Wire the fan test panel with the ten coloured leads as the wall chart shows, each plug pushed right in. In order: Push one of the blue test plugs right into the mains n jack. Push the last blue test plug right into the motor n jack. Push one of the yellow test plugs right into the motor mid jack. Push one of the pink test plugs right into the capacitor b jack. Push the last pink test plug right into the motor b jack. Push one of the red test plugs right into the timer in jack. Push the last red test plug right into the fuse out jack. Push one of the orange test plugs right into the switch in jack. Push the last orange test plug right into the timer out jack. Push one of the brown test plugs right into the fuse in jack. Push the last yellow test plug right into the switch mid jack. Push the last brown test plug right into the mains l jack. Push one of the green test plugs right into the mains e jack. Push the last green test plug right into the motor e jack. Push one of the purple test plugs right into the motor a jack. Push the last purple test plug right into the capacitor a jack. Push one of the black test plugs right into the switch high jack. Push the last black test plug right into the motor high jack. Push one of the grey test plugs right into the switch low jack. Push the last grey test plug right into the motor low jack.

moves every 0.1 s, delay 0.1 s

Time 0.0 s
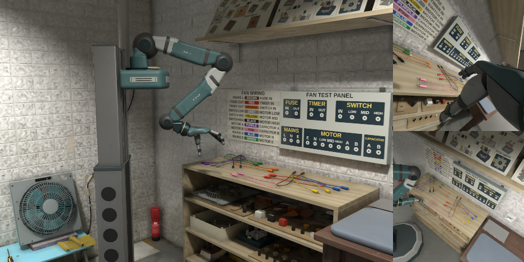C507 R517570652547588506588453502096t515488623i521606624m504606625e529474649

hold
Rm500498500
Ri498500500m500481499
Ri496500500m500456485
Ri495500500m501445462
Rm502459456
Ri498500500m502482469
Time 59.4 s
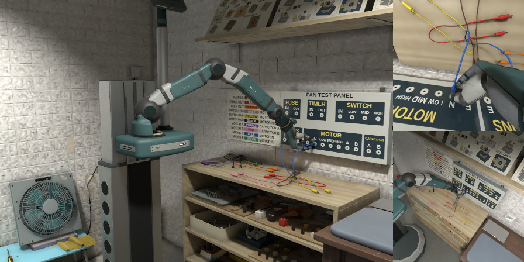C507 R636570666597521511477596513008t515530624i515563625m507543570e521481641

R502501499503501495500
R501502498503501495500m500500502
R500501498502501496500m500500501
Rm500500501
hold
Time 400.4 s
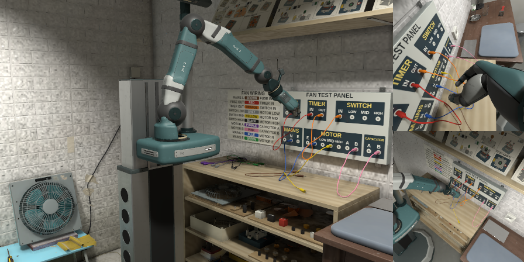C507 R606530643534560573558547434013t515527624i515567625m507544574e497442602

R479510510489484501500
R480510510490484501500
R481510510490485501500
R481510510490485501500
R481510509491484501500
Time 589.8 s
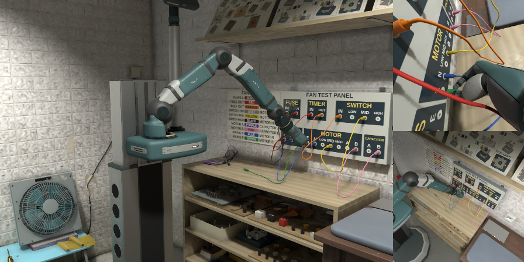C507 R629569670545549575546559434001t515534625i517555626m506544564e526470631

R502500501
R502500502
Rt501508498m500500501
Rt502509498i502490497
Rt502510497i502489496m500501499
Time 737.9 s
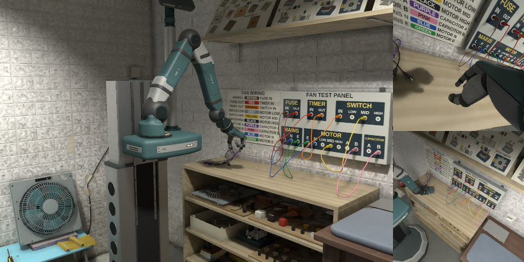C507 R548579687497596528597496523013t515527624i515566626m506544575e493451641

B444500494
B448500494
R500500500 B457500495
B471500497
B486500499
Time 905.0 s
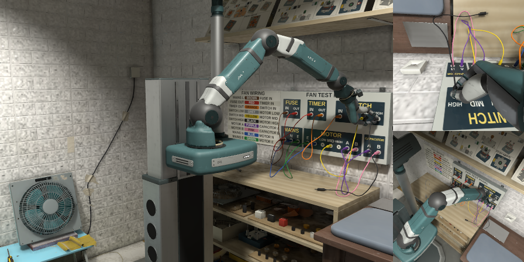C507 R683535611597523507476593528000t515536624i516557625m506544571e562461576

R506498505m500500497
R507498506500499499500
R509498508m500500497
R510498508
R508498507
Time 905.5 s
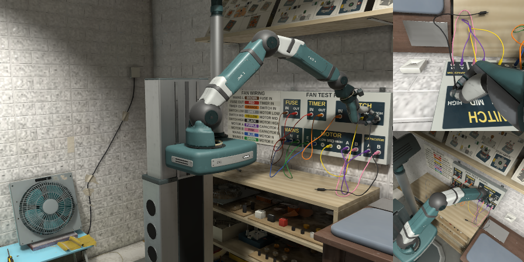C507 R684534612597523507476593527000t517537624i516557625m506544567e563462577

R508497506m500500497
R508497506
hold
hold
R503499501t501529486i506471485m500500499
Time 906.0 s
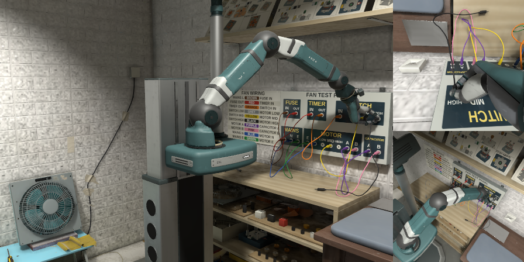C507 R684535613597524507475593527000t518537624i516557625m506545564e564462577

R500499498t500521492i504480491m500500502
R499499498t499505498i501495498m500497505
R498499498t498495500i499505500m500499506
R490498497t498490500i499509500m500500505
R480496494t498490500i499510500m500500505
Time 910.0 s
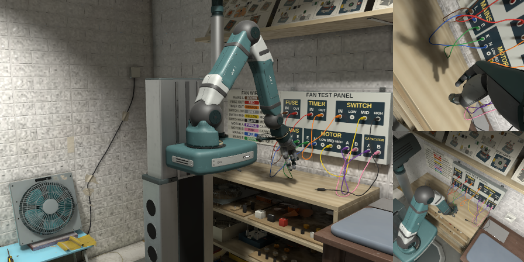C507 R601586618518597482561503579013t515527624i515566625m507544575e547452582

R498502501501501501500
hold
hold
R500500500 B501500500
B509500500
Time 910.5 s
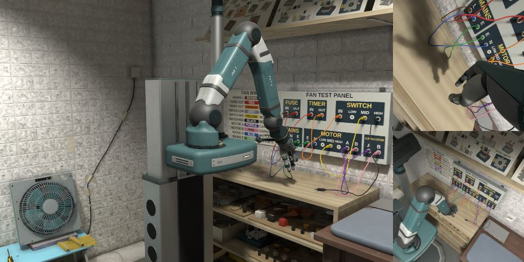C507 R600587618516597484563502578013t515527624i515566625m507544575e548453583

B524500500
B539500500
B549500500
B550500500
B543500501
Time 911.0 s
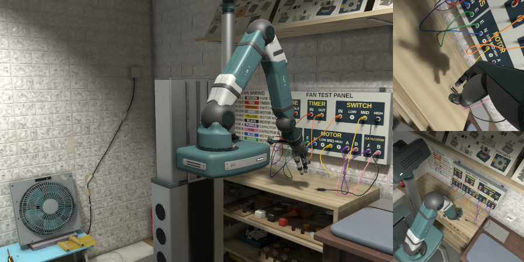C507 R612587605516597484563502578013t515527624i515566625m507544575e557453572

B530500501
B514500500
hold
hold
hold
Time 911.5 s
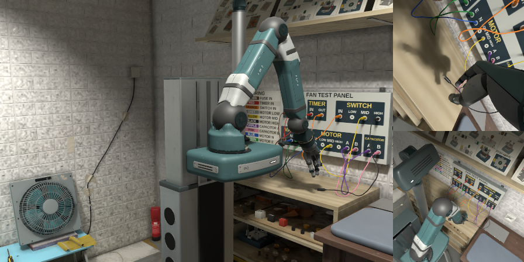C507 R619587597517597484563502578013t515527624i515566625m507544575e566453562

hold
hold
hold
hold
hold
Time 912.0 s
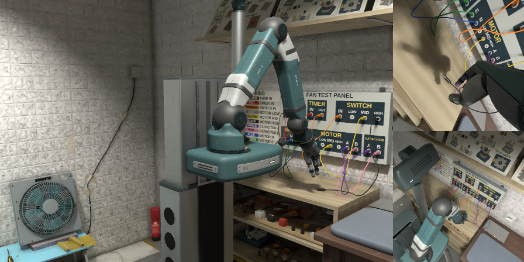C507 R619587597517597484563502578013t515527624i515566625m507544575e566453562

R507507504501502501500
R516516509503505502500
R523523512504507503500
R525524513505508503500
R521520511504507502500
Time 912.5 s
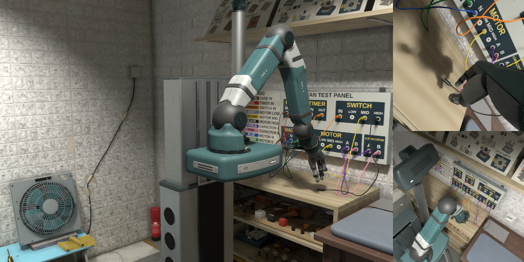C507 R626594601512598487569501572013t515527624i515566625m507544575e573459566

R515515508503505501500
R508508504
hold
hold
hold
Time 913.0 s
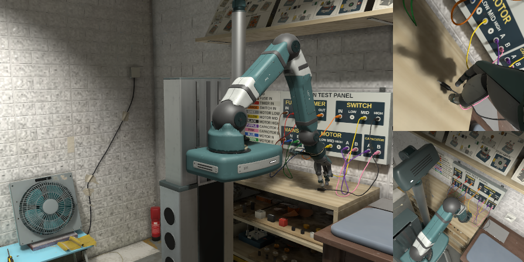C507 R632600604510599490573500568012t515527624i515566625m507544575e579466569

R498506507500498500500
R496513513500497500500
R496516510
R498515505500499500500
R499509502
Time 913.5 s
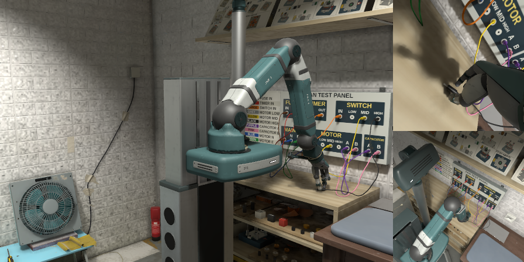C507 R630605608510599490571500570012t515527624i515566625m507544575e581469572

hold
hold
Rt501504500i501496500
hold
Rt501504500i501495500
R499502499t500504500i500495500
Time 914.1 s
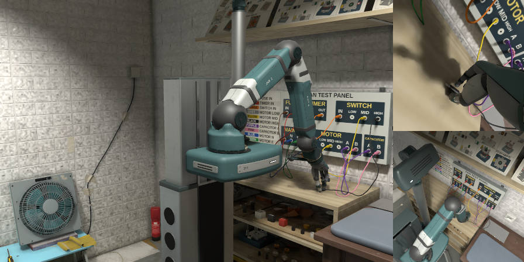C507 R631606608510599490571500570009t515530624i515565626m507544575e582471573

Ri500494500
Rt500503500i501493499
Rt500504500i501492499
Ri501492499
Rt500499500i501495500
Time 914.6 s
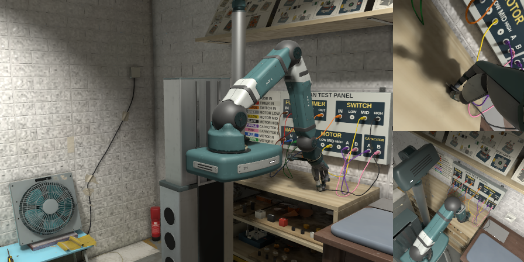C507 R631606609511599490571499570002t515534624i515560626m507544575e582471573

Rt500503499i501494498m500500499
Rt501507498i502491497m500500497
Rt501510497i502490496
R499502499500501501500t501510497i502490496m500500497
R499502500503506504500m500500497
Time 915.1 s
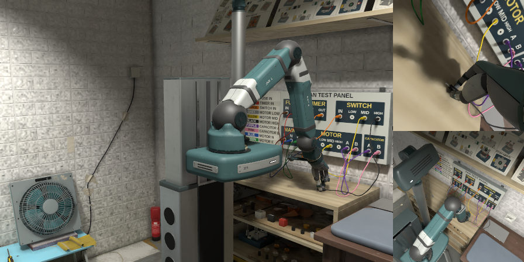C507 R631606608511599490571499570001t515535624i516558626m507544572e582471573

R499502502506511506500m500500497
R500502503507513507500i501490497m500500497
R500502504508514507500
R500501504509515506500m500500497
R500501504509515506500
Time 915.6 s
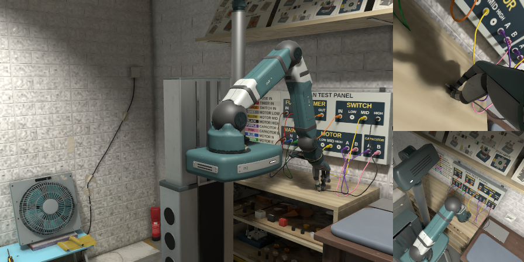C507 R630606610500600500583500556001t515535624i516557625m507544568e582471573

R500501503510514505500m500500497
R500501503510514504500
R499501503510514504500i502491497m500500497
R499501504511514504500
R499501504511513503500
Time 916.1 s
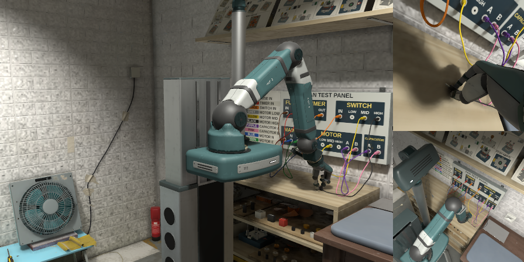C507 R630606613494598519595500532001t514535624i516557626m507544564e583472574

R499501503512513503500
R498502503512513502500
R498502503513512501500
R498502503513511501500
R498502503514511501500t503509498m500501500
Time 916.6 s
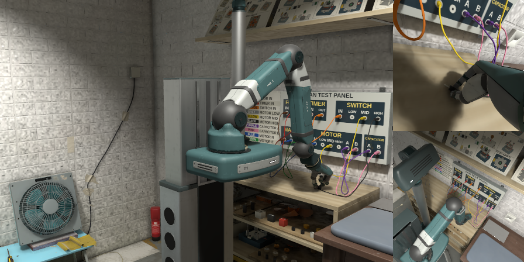C507 R630606615497591542600500509000t515535624i517557626m507544563e584475575

R498503504514510500500
R498503504515510499500
R498503503515509499500
R498503503515508499500
R498504504516507498500
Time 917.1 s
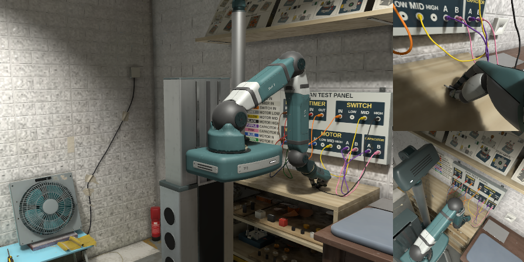C507 R629607618506577564600500490001t516535624i517557626m507545563e587481578

R498504504517507497500
R498504504517506497500
R498503504515505497500t500507498i500493498
R499502502510503498500t500502499i500498499
Rt500499500i500501500
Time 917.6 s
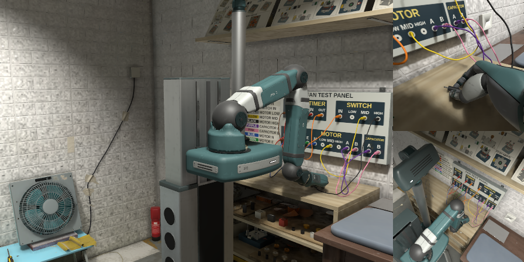C507 R628607621518555582598500479001t517535625i517557626m507545563e591493583

Rt500497500i500503500
Ri500503500
Rt500498500
Ri500502500
R499500498
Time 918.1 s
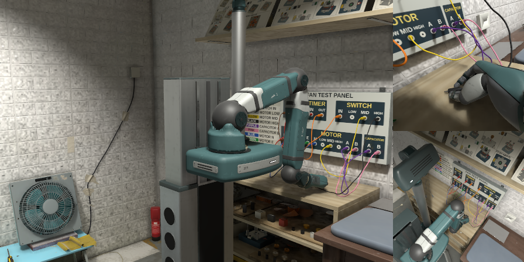C507 R629607621519551584598500478005t517532625i516560625m507545563e592495583

R499501497t498505500i500496500m499498511
hold
Rt498506500i500495500
Rt498504498i499496498
Rt498508497i500493497m500501499
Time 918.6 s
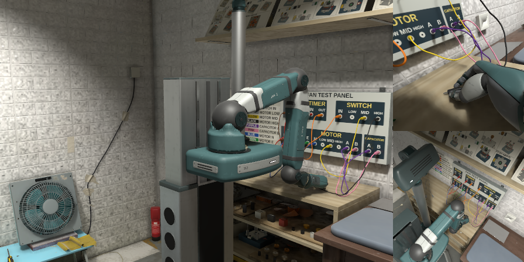C507 R628607621519551584597500478002t517534625i516560626m506543573e592495583

Rt499510496i501491496m501500497
hold
Rm500500497
Ri501492498m500500497
Rm500500497
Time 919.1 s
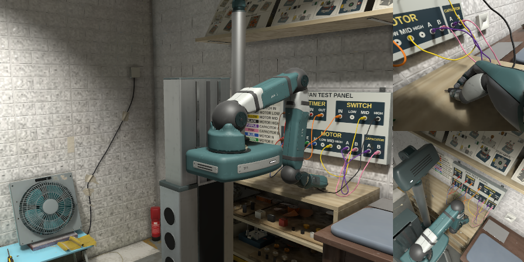C507 R628607620519551584597500478000t517536624i516558625m507543571e592495583

hold
Rm500500497
R500500499t500510497i502490497m500500497
R499495498t500513496i502488495m500500497
R499490497500500500500i502487495m500500497
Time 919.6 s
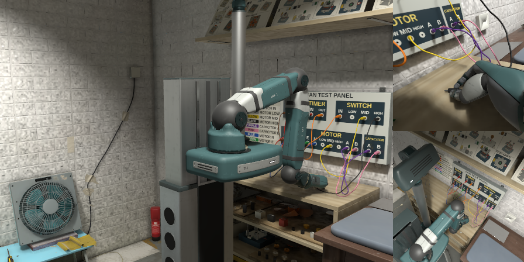C507 R628607620519551584597500478000t517536624i516557625m507544566e592495583

R500485498t500513496m500501498
R500484499t500509497i501492497m500501498
R499489499500500500500t500505499i500495499
Ri501495499
R500500500m500500501
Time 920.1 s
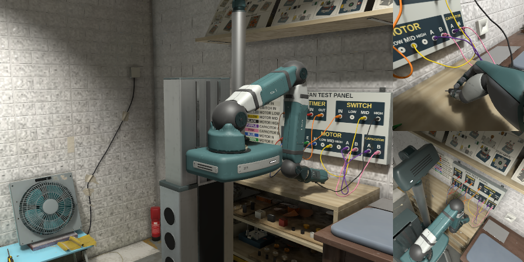C507 R628601619520552583597500477000t516536624i516557625m507545563e590488581

Ri501494498
R500499500501500501500
R498494498502502504500t501507498i501493498
R496488495504504507500
R494481492505506511500
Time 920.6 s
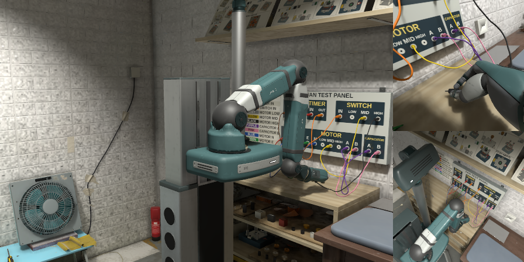C507 R628600619519551584597503476000t516536624i516557625m507545564e589487580

R493478492506507513500
R494477492507508514500t501508498
R495478494508509515500t501507498
R498480496508509514500
R500482498508509514500
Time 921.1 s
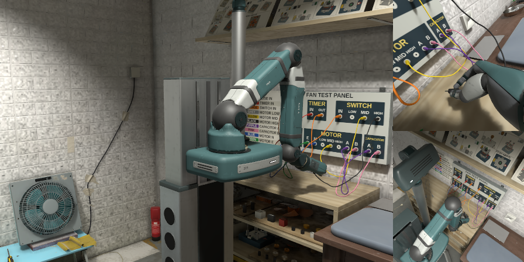C507 R625588615520545587589529465000t516536624i516557626m507545564e582471574

R502483500508510514500
R503484501509510513500
R503484501509511513500
R504484502508511513500
R504484502508511513500
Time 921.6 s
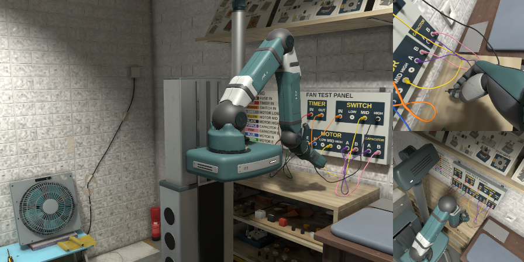C507 R626579615526536590571556457000t516536624i516557626m507545564e573460569

R505485503508511513500
R508486505508511512500
R512487509508512512500
R520490517508512512500
R528493526508512512500
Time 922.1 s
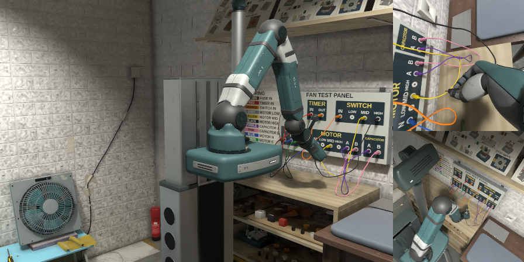C507 R630571618538530588545577454000t516536624i516557626m507545564e566454565

R534496531507512511500t502508498
R535498533506510510500t502509497i501491497
R531500530504506506500t502511496i501489496m500500499
R525502525t502512496i502488496
R518502518t501513496i502486495
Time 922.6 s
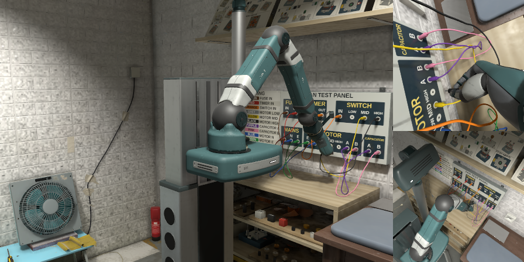C507 R648569633549528583521588458000t517537624i516557626m507545564e571460571

R511501511t501511497i502488496
R505500505t498505498i501495498
Rt498505498i501495498
Rt498501501i500499501m499499511
Rt498500501i500500501
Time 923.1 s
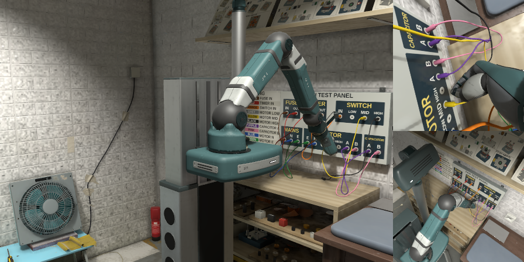C507 R653570639549527583521589458000t517541623i517552624m507545563e574464573

Rt498501501i500498501
Rt499502499i500497499
Rt500509497i501491497m500500499
Rt501515495i503484494m500500497
Rt500506499i500497499
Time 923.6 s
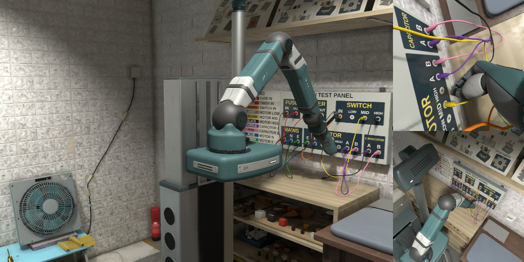C507 R653570639549527583521589458000t515540624i517551625m506544573e574464573

Rt500504499i500501500m501500497
Rt500503499i500502500m501500500
Rt500506498i501496498m500500499
hold
hold
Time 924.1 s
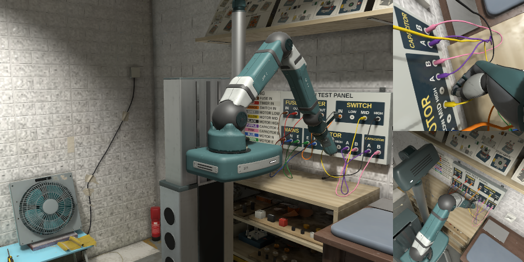C507 R653570639549527583521589458000t515541624i517553625m506544570e574464573

R495500495501501500500t500503499i500497499
R488499488501502501500t500496500i499503501m500500502
R482499481502503501500t500489500i499510501m500500504
R478499477502504501500t500488500i499511500m500500502
R476500475503504502500m500500502
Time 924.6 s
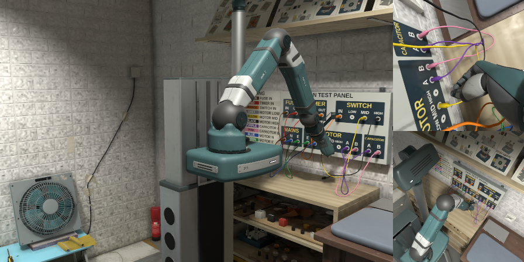C507 R647569633551526582519590460000t515535624i516558626m506543572e572461571

R476500474503504502500t500496500m500500502
R478503473503505502500
R480507472503506502500
R483512472503507503500
R486516473504508503500
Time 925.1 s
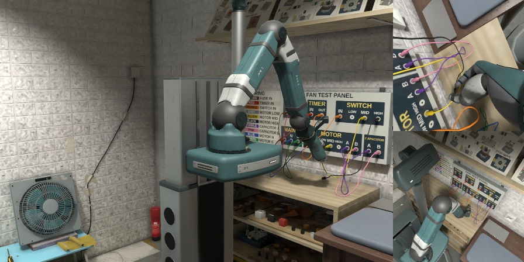C507 R636571618558523578511592464009t515529624i515564626m506544575e567455566

R491520474504508502500t501501500
R495523475503508502500
R501526480503508502500t500501500
R507529487502506502500
R511527492501505501500
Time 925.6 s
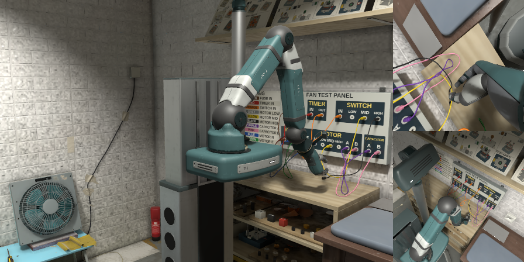C507 R633583606568521570503595469009t515530624i515564626m506544575e573459567

R512522496501503501500
R508514498
R503506499
R501501499500500500500
hold
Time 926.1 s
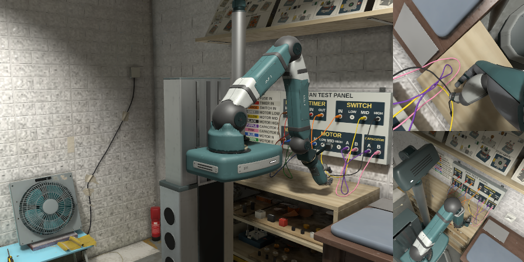C507 R637592604571521568501595469008t515530624i515564626m506544575e581468570

hold
R503500503
R508502508500499500500
R510503511
R510503510
R508502508
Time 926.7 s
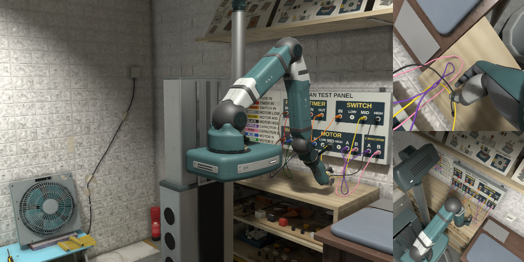C507 R640593607570521568501595469008t515530624i515564626m506544575e582469571

R507502506
R504501504
hold
R500500500
Rt500505500i500495500
hold
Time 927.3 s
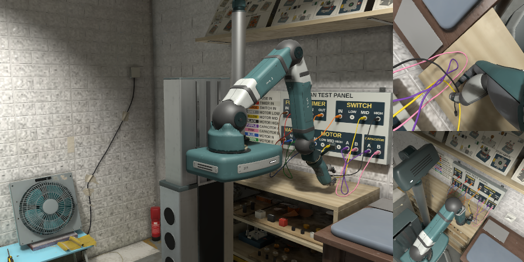C507 R643593610570521568501595470008t515530624i515564626m506544575e583471572

Ri500495500
Rt500504500i501495500
Rt500504500i501495500
Rt500504500i501495500
Rt500504500i501495500
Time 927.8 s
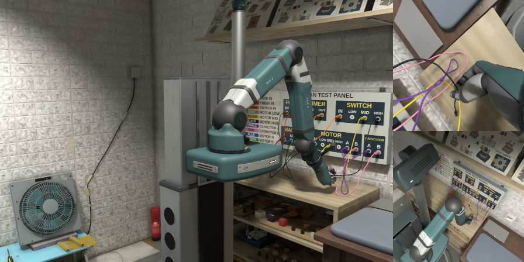C507 R643594610570521568501595470000t515537624i516557626m506544575e583471572

Rt500504500i500496499
Rt500502500
Rt500505498i500493498m500500498
Rt500504498i501494498m500500497
Rm500500497
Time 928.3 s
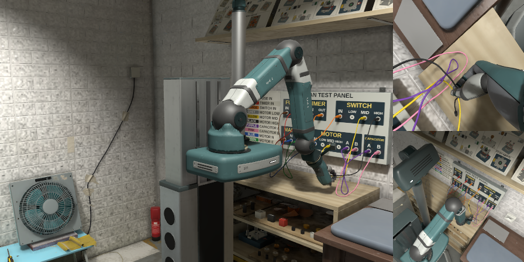C507 R643593610570521568501595470000t515540624i516552626m506544574e583471572

Rt501507498i502492497m500500497
Rt501510497i502492497m500500497
Rm500500497
Rt501511497m500500497
Rm500500497
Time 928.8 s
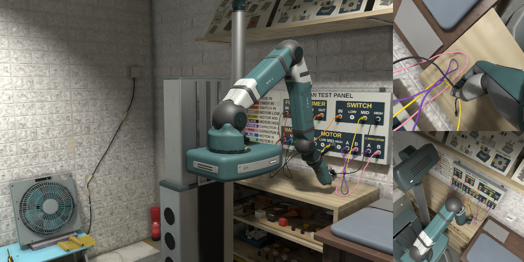C507 R643593610570521568501595470000t515539625i518548625m506544569e583471572

Rm500500497
R499495500t501512497i500493497m500500497
R498484500m500500497
R498475500i500492497m500501498
R498471500500499500500i501492497m500501498
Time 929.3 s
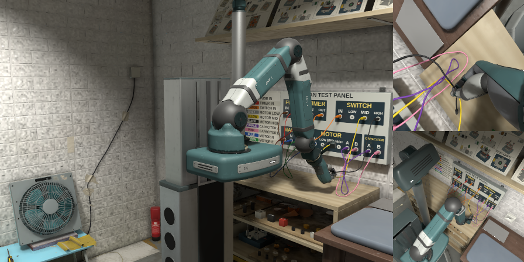C507 R643591610570521568501595470000t515539625i517548624m506544565e581468571

R499470501
R500470503
R502470505
R503470506
R504470506500499500500
